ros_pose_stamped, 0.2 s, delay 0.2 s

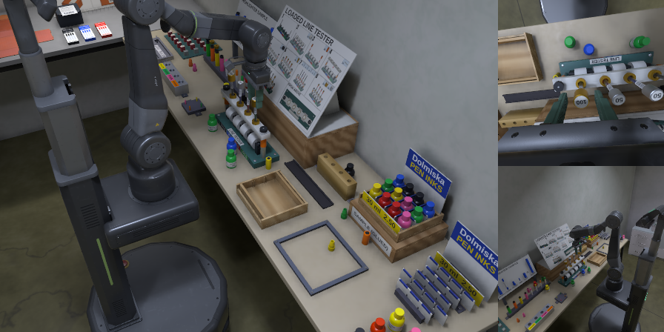R 438 9 222, -1 0 -100, 3 100 0, 46. Base. Camera -170 -1174 1088, 33 68 -65, 89 -45 -1
pose: {position: {x: 0.4378, y: 0.0093, z: 0.2224}, orientation: {x: -0.014, y: -1.000, z: 0.001, w: 0.003}}
gripper: {position: 0.0462}
base: {forward: 0.0000, left: 0.0000, turn_left: 0.000}

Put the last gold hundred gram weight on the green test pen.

pose: {position: {x: 0.4383, y: 0.0101, z: 0.2392}, orientation: {x: -0.034, y: -0.999, z: -0.001, w: 0.002}}
base: {forward: 0.0000, left: 0.0001, turn_left: 0.000}
